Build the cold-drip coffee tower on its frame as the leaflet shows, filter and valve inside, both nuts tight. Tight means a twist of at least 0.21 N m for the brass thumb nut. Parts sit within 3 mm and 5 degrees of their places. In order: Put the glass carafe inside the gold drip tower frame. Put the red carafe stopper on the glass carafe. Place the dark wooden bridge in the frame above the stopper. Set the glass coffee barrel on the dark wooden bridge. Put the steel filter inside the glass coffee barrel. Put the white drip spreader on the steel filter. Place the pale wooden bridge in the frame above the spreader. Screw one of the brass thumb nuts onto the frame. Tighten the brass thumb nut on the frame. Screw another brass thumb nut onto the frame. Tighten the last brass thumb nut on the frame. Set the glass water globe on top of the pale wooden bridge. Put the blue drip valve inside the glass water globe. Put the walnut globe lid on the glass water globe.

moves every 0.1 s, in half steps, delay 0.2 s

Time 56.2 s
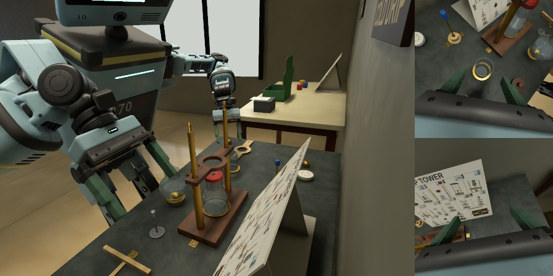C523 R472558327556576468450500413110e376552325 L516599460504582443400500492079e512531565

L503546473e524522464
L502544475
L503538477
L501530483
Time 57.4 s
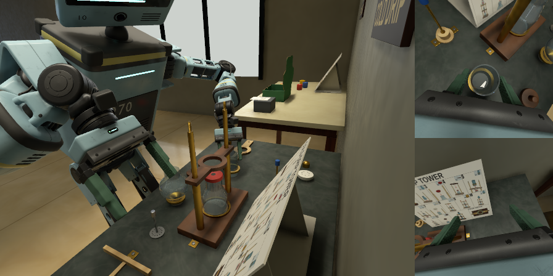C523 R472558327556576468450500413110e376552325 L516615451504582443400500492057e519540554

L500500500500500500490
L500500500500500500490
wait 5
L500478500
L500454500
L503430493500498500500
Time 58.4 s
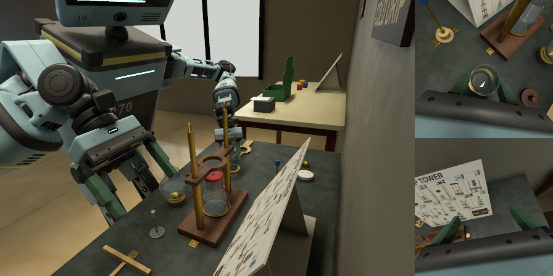C523 R472558327556576468450500413110e376552325 L516614451504582443400499492054e519540554

L507416483500494500500e507466499
L512406472500490500500e515464485
L516404461500488500500e522466474
L518404458500488500500e524470464
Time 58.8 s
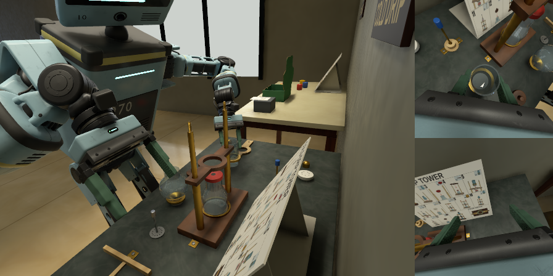C523 R472558327556576468450500413110e376552325 L517598449506582443401500489054e519535555

L517402455500486500500e526466459
L518404456500486500500e524464452
L518402456498486499500e522460448
L517404453498484499500e522460448
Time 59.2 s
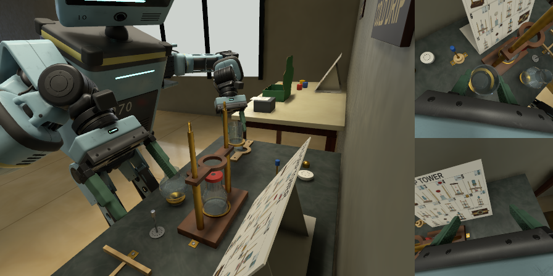C523 R472558327556576468450500413110e376552325 L521577439511582444402499479054e524528547

L516406450500484500500e521458439
L513408447500482500500e518450432
L511410442500482500500e515450428
L509414437500480500500e511448422
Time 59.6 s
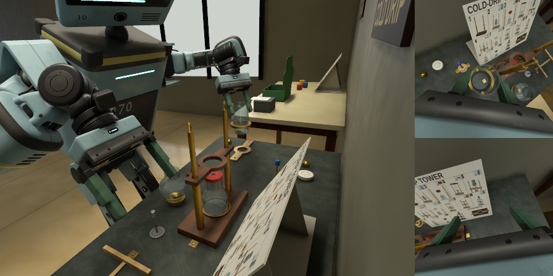C523 R472558327556576468450500413110e376552325 L525556429518582446405499468054e529519536

L504420432498478499500
L491434423499476497500
L477458419501474498500
L457502426500478500500
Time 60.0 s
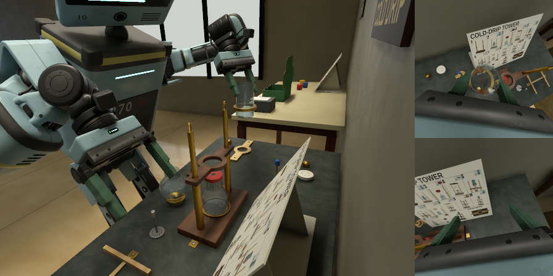C523 R472558327556576468450500413110e376552325 L526538414526582449412499453054e531507518

L441542443498484499500
L434566462498488499500e490508431
Re501506503 L433576474500492500500
L435578479500496500500
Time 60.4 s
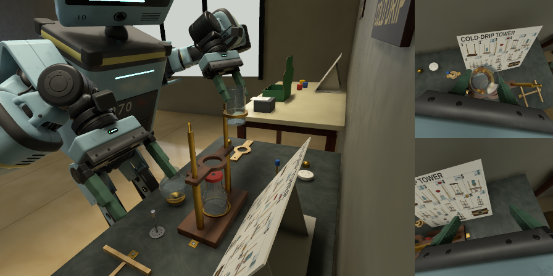C523 R472558327556576468450500413110e376552325 L516541400534582454420500440054e530503497

L442574483500496500500
L456554486
L469538491499498502500
L484518496
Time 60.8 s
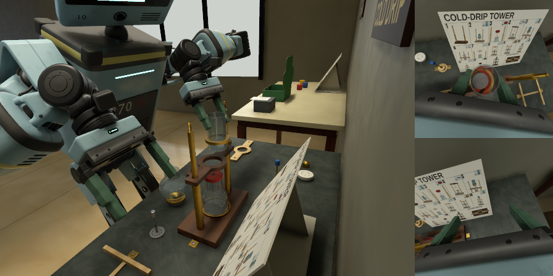C523 R472558327556577468450500413110e376553325 L503557395537582455422500437054e527508484

hold
hold
L500500500
L499502502
L500506504
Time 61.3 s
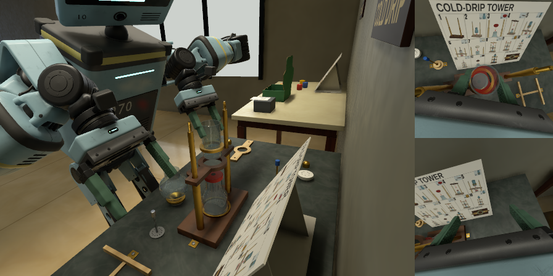C523 R472558327556576468450500413110e376553325 L500561394536582455423499436054e526511480

L500508504
L499510502
L500510500
L500510500
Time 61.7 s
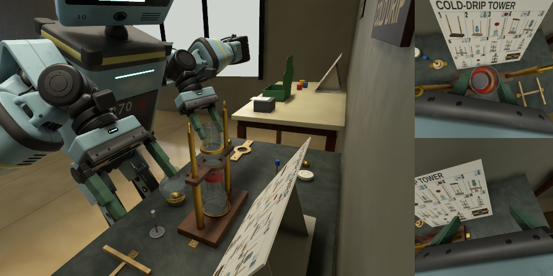C523 R472558327556576468450500413110e376553325 L500563395536582455423499436054e527512481

L499510502
L499510502
L500510500
L500510500
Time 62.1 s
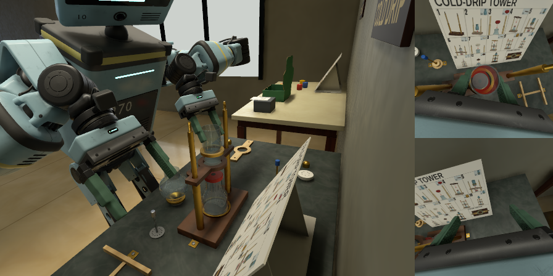C523 R472558327556576468450500413110e376553325 L500565395536582455423499437054e527513480

L498510499
L500510500
L500510500
L500510500
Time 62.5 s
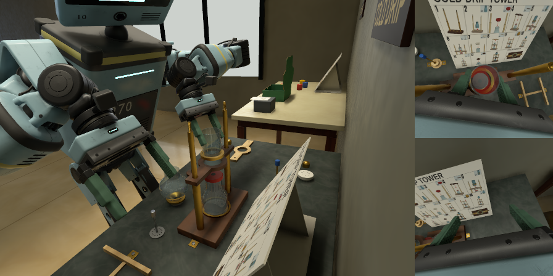C523 R472558327556576468450500413110e376553325 L500567395536582455423500437054e527515480

L500510500
L500510500e499498497
L500510500
L500508500
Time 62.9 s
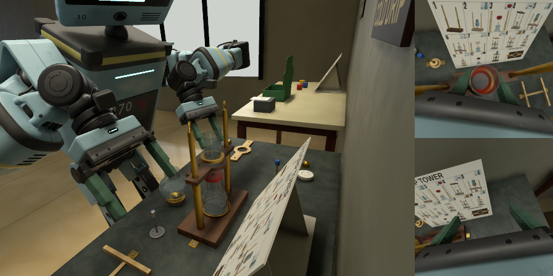C523 R472558327556576468450500413110e376553325 L500570395536582455423499437054e527516480

L499504502
L499502502
hold
hold
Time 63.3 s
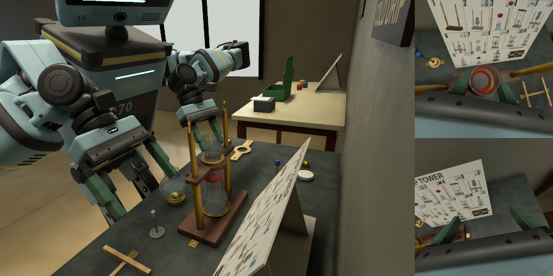C523 R472558327556576468450500413110e376553325 L500571395536582455423499437054e527516480

L500500500500500500520
hold
hold
hold
hold
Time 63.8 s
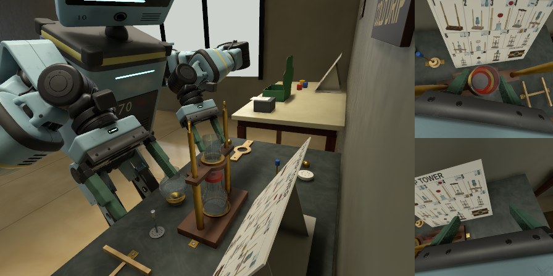C523 R472558327556576468450500413110e376553325 L500572395536582455423499436072e527517480

hold
R495516513502498505483 L492482510
R487534525505496509460 L481466525
R480552542507492514460 L473468543498496499500
R476566553509490519460 L471486559499492497504
